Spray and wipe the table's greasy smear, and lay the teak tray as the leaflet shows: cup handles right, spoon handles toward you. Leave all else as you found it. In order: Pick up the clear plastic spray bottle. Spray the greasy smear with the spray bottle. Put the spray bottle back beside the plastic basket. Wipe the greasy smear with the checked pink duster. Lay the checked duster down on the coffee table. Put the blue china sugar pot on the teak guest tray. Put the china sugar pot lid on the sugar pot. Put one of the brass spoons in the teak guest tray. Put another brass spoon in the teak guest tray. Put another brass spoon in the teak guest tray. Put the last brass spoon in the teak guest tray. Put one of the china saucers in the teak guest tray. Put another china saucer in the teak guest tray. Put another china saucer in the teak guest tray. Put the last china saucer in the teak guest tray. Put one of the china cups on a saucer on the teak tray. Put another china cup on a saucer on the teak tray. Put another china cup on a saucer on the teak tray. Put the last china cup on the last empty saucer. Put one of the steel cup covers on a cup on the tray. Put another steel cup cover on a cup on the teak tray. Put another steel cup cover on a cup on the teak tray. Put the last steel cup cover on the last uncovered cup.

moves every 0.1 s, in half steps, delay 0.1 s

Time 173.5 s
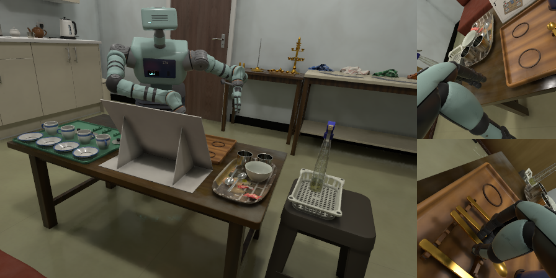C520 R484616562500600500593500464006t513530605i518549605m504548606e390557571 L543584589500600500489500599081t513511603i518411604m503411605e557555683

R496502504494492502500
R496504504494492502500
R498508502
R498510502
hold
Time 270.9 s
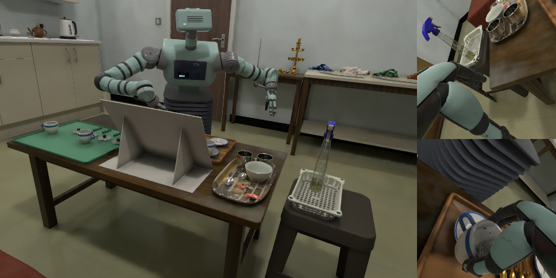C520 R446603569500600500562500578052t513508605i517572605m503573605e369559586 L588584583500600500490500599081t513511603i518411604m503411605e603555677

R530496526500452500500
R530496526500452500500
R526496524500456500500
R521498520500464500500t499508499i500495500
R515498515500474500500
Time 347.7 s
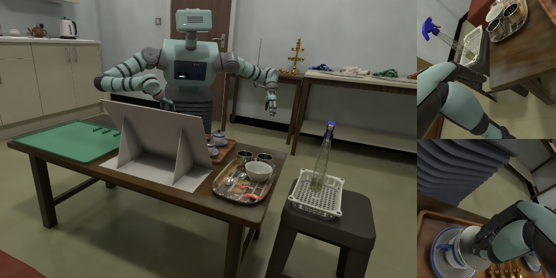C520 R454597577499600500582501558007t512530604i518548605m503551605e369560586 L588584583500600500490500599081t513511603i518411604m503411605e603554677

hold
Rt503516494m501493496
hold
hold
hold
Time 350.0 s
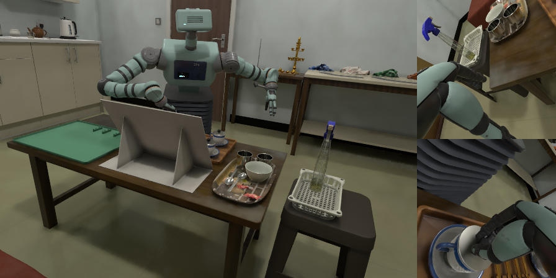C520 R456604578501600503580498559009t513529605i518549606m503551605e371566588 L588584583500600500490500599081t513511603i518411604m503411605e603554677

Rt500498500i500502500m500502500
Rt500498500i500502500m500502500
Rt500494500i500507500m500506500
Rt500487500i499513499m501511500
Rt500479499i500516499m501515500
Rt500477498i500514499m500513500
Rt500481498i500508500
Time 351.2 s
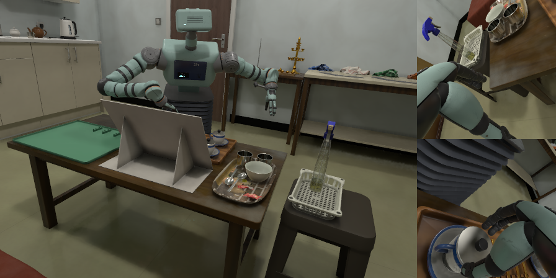C520 R456603578501600503581498559053t513505604i518570605m503570605e371565587 L588584583500600500490500599081t513511603i518411604m503411605e603554677

R484434499500510500500
R474446498502518500500
R462462497502526500500
R454478495500534500500
R450490494500536500500
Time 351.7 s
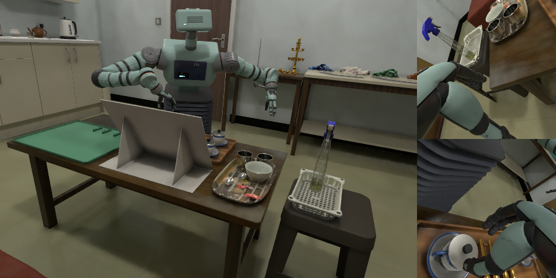C520 R450589577501600503588498548049t513509604i518570605m503570605e364554589 L588584583500600500490500599081t513511603i518411604m503411605e603554677

R450496494500536500500
R450498494500536500500e456470559
R448500494500538500500
R448498494500538500500
R450498494498536502500
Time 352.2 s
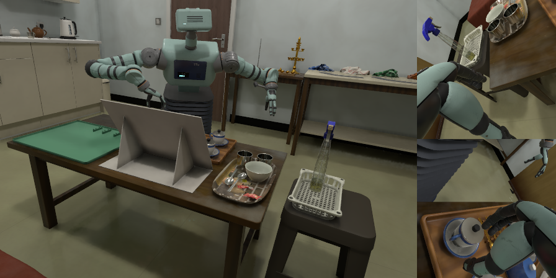C520 R437588575502600503599497514049t513509604i518570605m503570605e350544605 L588584583500600500490500599081t513511603i518411604m503411605e603554677

R450498494498536502500
R448498496500538500500
R448498496500536500500e484452549
R450500496500536502500e486488553 Le502500496
R450498496500538502500
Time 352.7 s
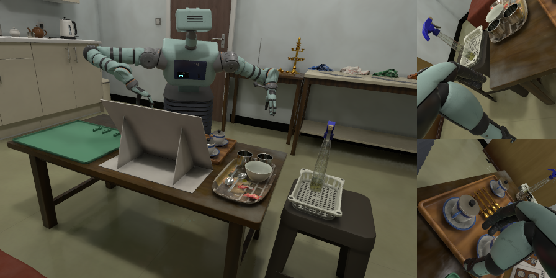C520 R423588573503600501598497479049t513509604i518570605m503570605e343527620 L588584583500600500490500599081t513511603i518411604m503411605e603554677

R448498496500538502500
R446498496500538502500
R448498494500538502500
R448498494500538502500
R450498496500536502500
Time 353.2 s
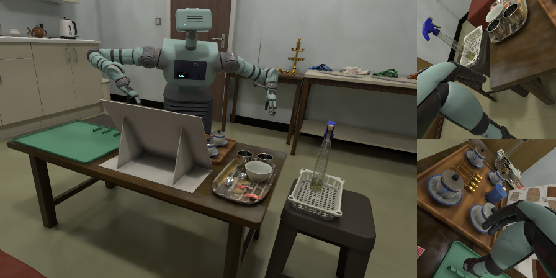C520 R409588571502600500584498446049t513509604i518570605m503570605e341533637 L588584583500600500490500599081t513511603i518411604m503411605e603554677

R450498496500536502500
R450498494500538500500
R450498494500538500500
R450498494500538502500
R450498494500536502500
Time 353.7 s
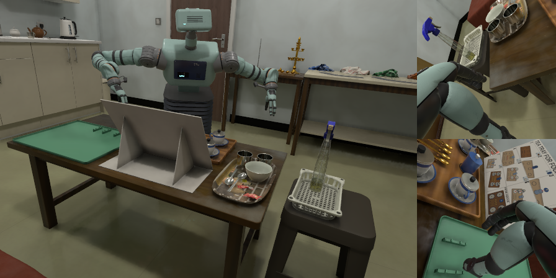C520 R395588570502600500560498420049t513509604i518570605m503570605e341536650 L588584583500600500490500599081t513511603i518411604m503411605e603554677

R450498494500536502500
R450498496500538502500
R450498494500538502500
R450498494500536502500
R450498494500536500500
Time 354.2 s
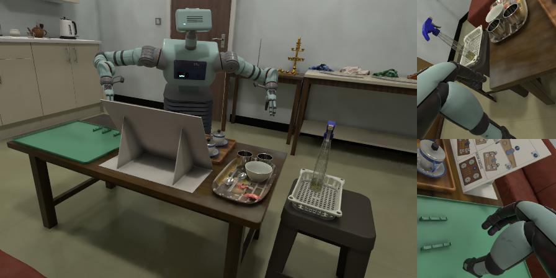C520 R382588568501600499528499404049t513509604i518570605m503570605e343538657 L588584583500600500490500599081t513511603i518411604m503411605e603554677

R450496494500538500500
R450496494500538502500
R452498495500536502500
R456498495500534502500
R462496497500528502500
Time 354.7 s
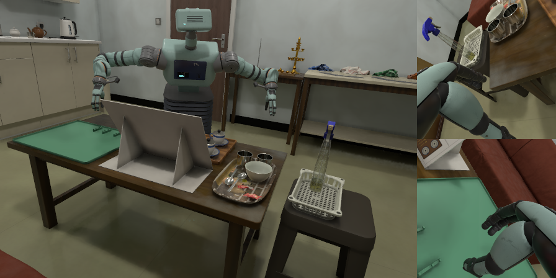C520 R368588566501600499493500400049t513509604i518570605m503570605e343539659 L588584583500600500490500599081t513511603i518411604m503411605e603554677

R472496498500520500500
R482496499500514500500
R490496499
hold
hold
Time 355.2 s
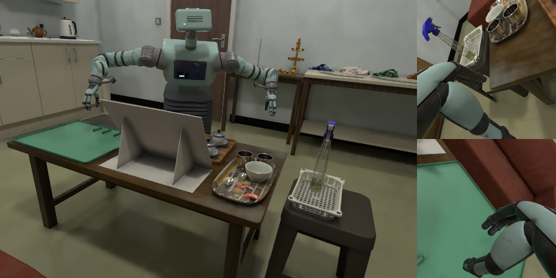C520 R361588565500600500476500403049t513509604i518570605m503570605e343539659 L588584583500600500490500599081t513511603i518411604m503411605e603554677

hold
hold
hold
R502498502
R502498502500502500500
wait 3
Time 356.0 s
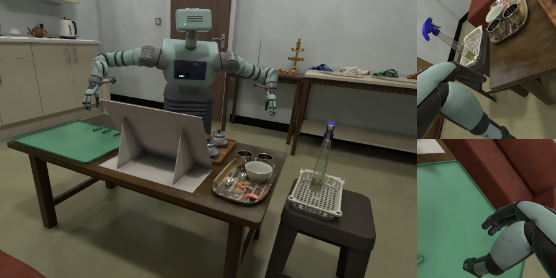C520 R361588565500600500475500403049t513509604i518570605m503570605e343539659 L588584583500600500490500599081t513511603i518411604m503411605e603554677

hold
hold
hold
hold
hold
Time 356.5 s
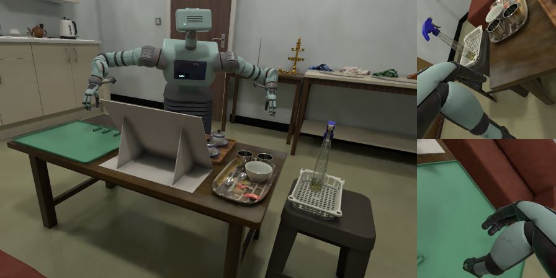C520 R361588565500600500475500403049t513509604i518570605m503570605e343539659 L588584583500600500490500599081t513511603i518411604m503411605e603554677

hold
hold
hold
hold
hold
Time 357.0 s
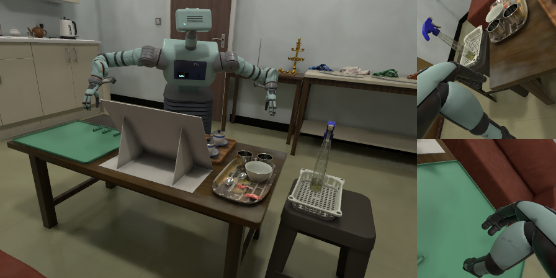C520 R361588565500600500475500403049t513509604i518570605m503570605e343539659 L588584583500600500490500599081t513511603i518411604m503411605e603554677

done
